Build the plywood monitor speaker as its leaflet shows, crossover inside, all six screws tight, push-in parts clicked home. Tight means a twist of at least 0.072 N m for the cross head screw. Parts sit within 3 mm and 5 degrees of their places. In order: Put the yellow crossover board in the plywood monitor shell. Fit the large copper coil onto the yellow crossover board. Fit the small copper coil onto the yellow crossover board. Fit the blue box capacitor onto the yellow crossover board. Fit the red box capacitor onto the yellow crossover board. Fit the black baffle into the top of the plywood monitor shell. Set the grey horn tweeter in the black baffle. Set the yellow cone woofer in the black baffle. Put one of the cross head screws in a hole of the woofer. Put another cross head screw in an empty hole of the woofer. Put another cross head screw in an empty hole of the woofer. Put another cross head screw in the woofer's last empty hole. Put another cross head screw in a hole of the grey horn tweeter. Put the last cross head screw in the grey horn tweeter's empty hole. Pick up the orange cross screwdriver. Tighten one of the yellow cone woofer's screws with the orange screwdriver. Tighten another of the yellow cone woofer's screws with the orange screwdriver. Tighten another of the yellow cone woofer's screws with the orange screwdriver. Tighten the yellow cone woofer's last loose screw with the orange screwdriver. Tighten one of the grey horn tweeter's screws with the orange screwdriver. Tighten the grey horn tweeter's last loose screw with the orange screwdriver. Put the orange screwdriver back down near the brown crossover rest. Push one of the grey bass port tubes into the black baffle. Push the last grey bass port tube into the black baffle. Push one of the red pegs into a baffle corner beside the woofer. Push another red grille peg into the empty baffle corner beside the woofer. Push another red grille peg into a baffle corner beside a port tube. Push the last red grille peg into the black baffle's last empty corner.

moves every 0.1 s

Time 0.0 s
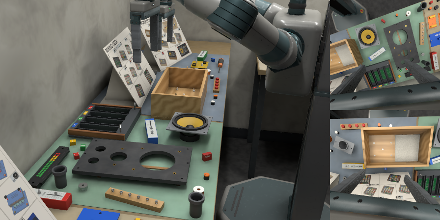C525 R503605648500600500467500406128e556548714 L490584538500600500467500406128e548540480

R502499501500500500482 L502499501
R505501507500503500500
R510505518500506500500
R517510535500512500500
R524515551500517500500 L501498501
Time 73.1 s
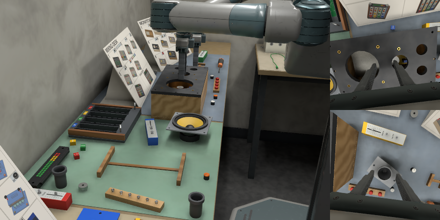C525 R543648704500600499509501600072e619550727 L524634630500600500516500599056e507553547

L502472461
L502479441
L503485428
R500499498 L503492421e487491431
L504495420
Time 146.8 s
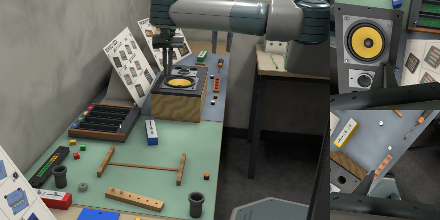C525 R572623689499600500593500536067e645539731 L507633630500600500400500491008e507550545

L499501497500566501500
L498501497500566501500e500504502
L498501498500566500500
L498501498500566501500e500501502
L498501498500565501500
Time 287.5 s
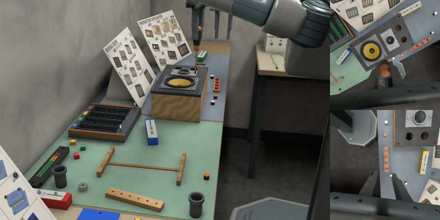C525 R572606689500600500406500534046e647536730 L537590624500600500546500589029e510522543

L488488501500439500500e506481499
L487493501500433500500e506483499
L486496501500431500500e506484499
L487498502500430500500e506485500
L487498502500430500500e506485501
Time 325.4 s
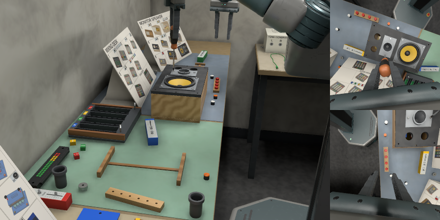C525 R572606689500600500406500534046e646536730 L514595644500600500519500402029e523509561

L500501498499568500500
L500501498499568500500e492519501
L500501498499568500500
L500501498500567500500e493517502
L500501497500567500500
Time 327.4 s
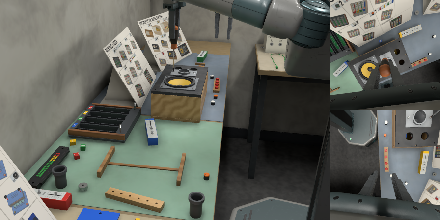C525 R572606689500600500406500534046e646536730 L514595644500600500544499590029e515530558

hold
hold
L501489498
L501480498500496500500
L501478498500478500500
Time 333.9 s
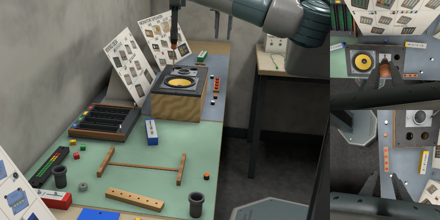C525 R572606689500600500406500534046e647536730 L514595644500600500509500600029e515528558

L500501497499545500500e500508503
L500501497500524500500
hold
hold
hold
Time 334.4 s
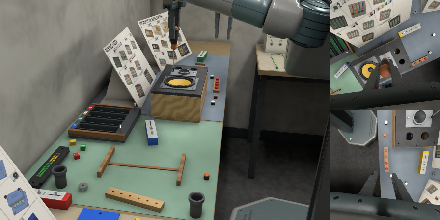C525 R572606689500600500406500534046e646536730 L514595644500600501547499588029e514529558

L500489498499500500500
L500479498499496500500
L501478498499478500500
L502486498500456500500e505487503
L501495498500441501500e505489503
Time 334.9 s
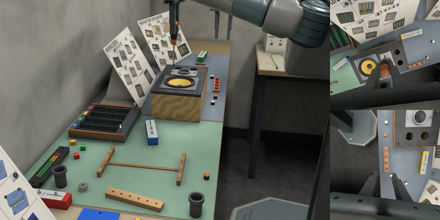C525 R572606689500600500406500534046e647536730 L514590644500600500527500596029e515526558

L500498498500435500500e505488504
L500499498500434500500
L501498499500433500500
L501499498500433500500e505490504
L501499498500433500500
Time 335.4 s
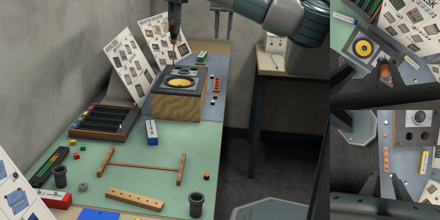C525 R572606689500600500406500534046e647536730 L514589644500600500442500582029e517521559

L501498499500433500500
L501498499500433500500e506490503
L501499499500433500500
L501499498500433500500e507487503
L501499498500433500500
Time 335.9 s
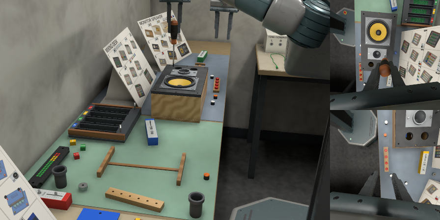C525 R572606689500600500406500534046e647536730 L514589644500600500401500485029e519515559

L501498498500433500500e508487504
L501498499500433500500
L500498498500433500500e510486505
L500498498500433500500
L501499498501433500500
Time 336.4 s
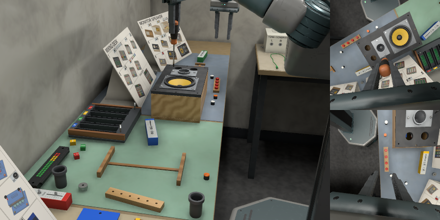C525 R572606689500600500406500534046e647536730 L514589644500600499460500408029e523509560

L501499499501433501500e511486506
L501499499500433500500
L501498498500433500500e515484509
L501498498500433500500
L501498498500433500500
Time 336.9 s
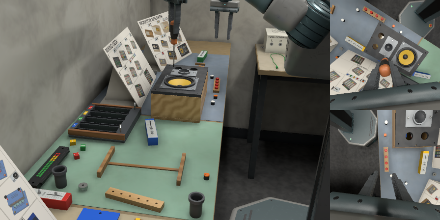C525 R572606689500600500406500534046e646536730 L514589644500600500548500412029e528502562

L501498499500437500500e516487510
L500499499501455500500
hold
L501499498500492501500
hold
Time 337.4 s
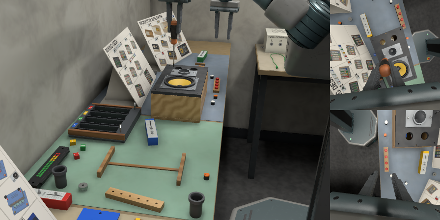C525 R572606689500600500406500534046e646536730 L514589644500600500593500463029e532497564

hold
hold
L501507499e493512502
L501515500e488519502
L501518500
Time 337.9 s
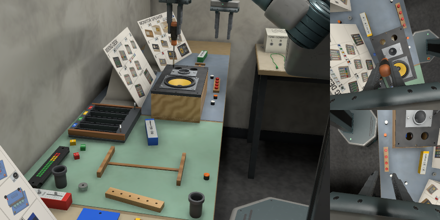C525 R573606689500600500406500534046e646536730 L514592644500600500593500464029e531499564

L501513500
L501507498
L501503497500504500500
L500501497500522500500
L500501497500544500500
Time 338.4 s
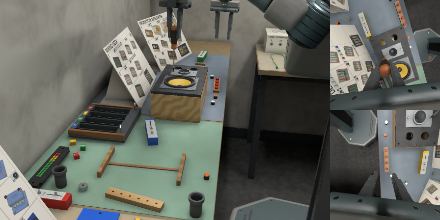C525 R573606689500600500406500534046e647536730 L514595644499600500590501457029e529502563

L500501497500559499500e486520497
L500501497500566499500
L500501498500567500500
L501501498499568500500e489521500
L500501498499568500500
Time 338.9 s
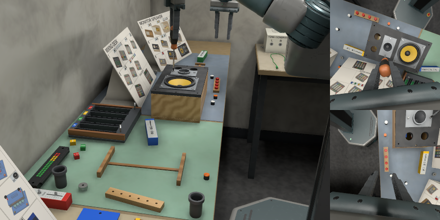C525 R572606689500600500406500534046e646536730 L514595644500600501519501402029e523509560

L500501498499568500500e492519502
L500501498500568500500
L500501497500567500500e493517502
L500501497500567500500
L500501498499568500500
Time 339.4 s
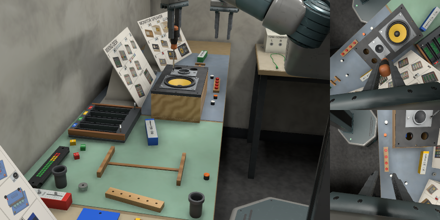C525 R572606689500600500406500534046e646536730 L514595644500600501435500424029e519516559

L500501498499568500500e495518503
L500501498499568500500
L500501497500568500500
L501501497500568501500e496514502
L500501497500568501500
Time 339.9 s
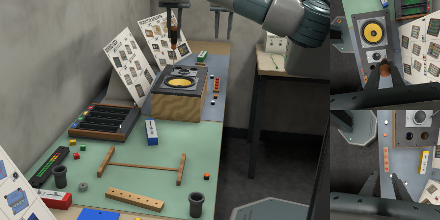C525 R572606689500600500406500534046e646536730 L514595644500600501401500515029e516522558

L500501498499567501500
L500501498499567500500e499512504
L500501498499568500500
L500501497500568500500
L500501497500568501500e498512503
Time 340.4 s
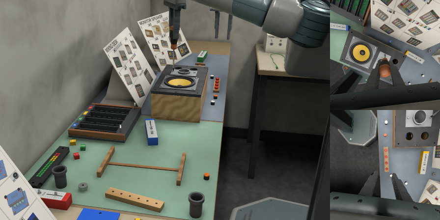C525 R572606689500600500406500534046e646536730 L514595644500600500460500592029e515527558

L500501497500568500500
L500501498499564500500
L500501498499545500500e501506504
L500501498499524500500
hold
